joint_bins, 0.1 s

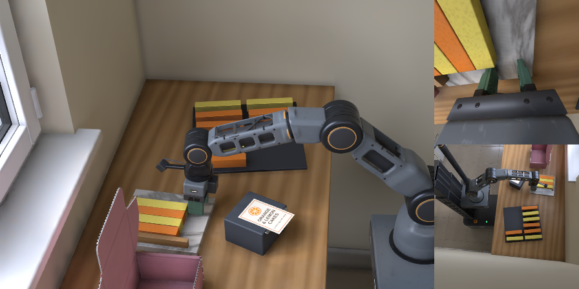R joints -3 39 66 -1 71 11, 633 28 37, 7 -1 -100, -13 -99 0, 38. Torso joints 333. Camera 388 1377 1292, 11 -78 -61, -99 -9 -6

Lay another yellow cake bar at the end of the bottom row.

134 119 141 128 124 121 103 128
